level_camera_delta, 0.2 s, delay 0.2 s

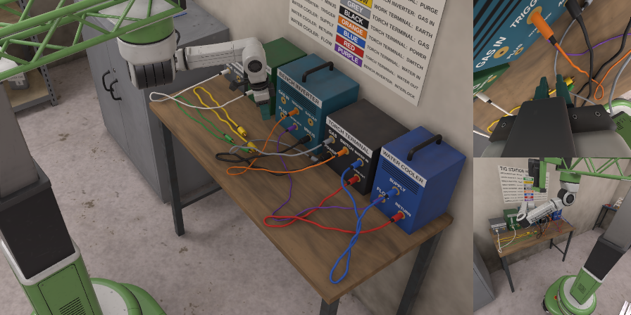R 79 1140 1435, 18 98 1, 7 -1 -100, 18. Base. Camera 2085, -1 68 73, 100 2 0

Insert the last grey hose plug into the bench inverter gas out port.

R496570496500513505500 B500500500
